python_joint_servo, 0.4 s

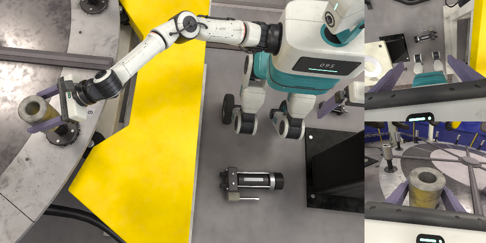R joints -27 122 10 43 -107 46 -124, 463 -907 346, 31 -88 -36, -94 -33 0, 79. L joints 156 -3 -123 58 -19 105 -130, 373 -9 368, 0 0 -100, 0 -100 0, 128. Torso joints 248. Camera 721 -456 1172, -33 -2 -94, -10 99 2
right.servo_j([-0.478, 2.136, 0.172, 0.757, -1.859, 0.800, -2.164])
right.gripper.move(0.079)
left.servo_j([2.725, -0.056, -2.147, 1.012, -0.327, 1.833, -2.267])
left.gripper.move(0.128)
torso.move(0.248)

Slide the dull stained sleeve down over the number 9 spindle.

right.servo_j([-0.626, 2.110, 0.278, 0.463, -1.673, 0.720, -2.443])
right.gripper.move(0.069)
left.servo_j([2.729, -0.049, -2.147, 1.023, -0.327, 1.829, -2.266])
